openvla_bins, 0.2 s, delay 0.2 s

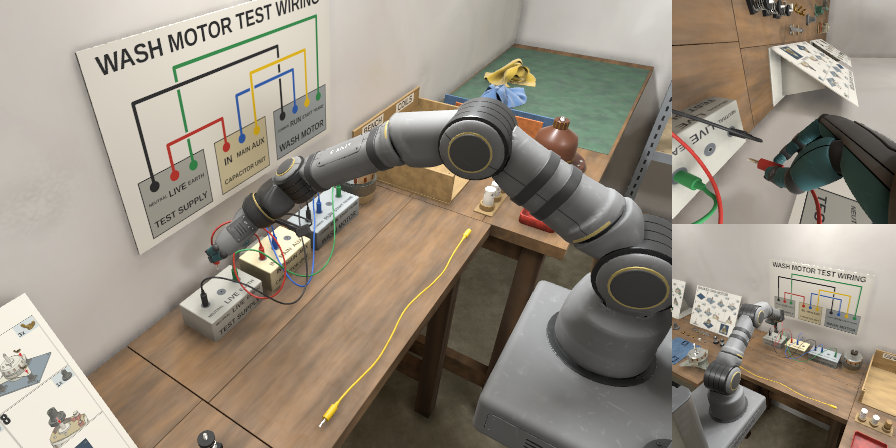R -219 55 907, -55 34 76, -56 52 -64, 0, tips 15 30 104, 13 49 105, 5 38 53. Base. Camera 742, 0 -80 -60

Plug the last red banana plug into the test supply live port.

128 135 133 128 128 128 0 128 125 129 128 131 129 128 128 128 128 128 128
